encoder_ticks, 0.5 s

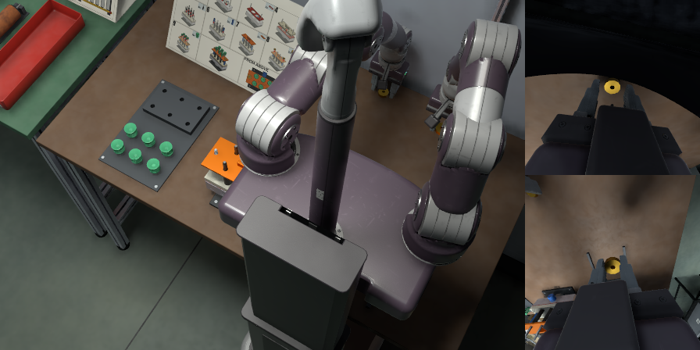R joints -17 23 35 100 0 22 16, 397 -90 218, -1 0 -100, 0 -100 0, 27. L joints -8 82 17 43 0 39 8, 561 117 31, -1 0 -100, 1 -100 0, 46. Torso joints 917. Base. Camera -511 -185 1573, 38 26 -89, 52 -85 -3
1860,2310,2447,3183,2047,2302,2233,27,1955,2978,2236,2540,2049,2489,2143,46,917,0,0,2048

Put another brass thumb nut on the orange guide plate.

1860,2310,2447,3183,2047,2302,2233,0,1955,3020,2221,2509,2050,2494,2143,46,917,0,0,2048
